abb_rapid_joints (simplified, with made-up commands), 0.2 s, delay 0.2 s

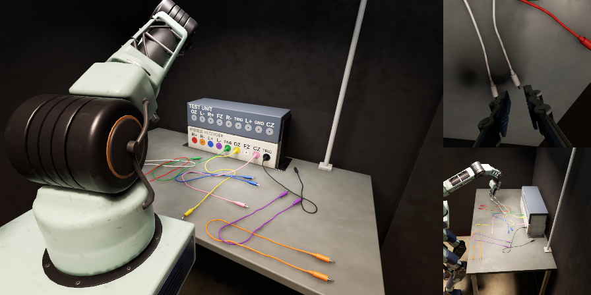R joints -7 62 42 73 -21 53 -72, 519 392 77, -14 31 -94, -91 -40 1, 26. Torso joints 347. Base. Camera -157 -224 444, 88 28 -39, 31 -95 3
MoveAbsJ [-7.0,61.9,41.9,72.8,-20.8,53.1,-71.7], v10, fine, tool0;
g_MoveTo 25.8;
Set_torso [346.9];
Set_base [0.0,0.0,0.0];

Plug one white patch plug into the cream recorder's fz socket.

MoveAbsJ [-8.6,67.9,41.1,69.6,-22.9,52.3,-76.9], v150, fine, tool0;
Set_base [0.2,0.0,0.0];
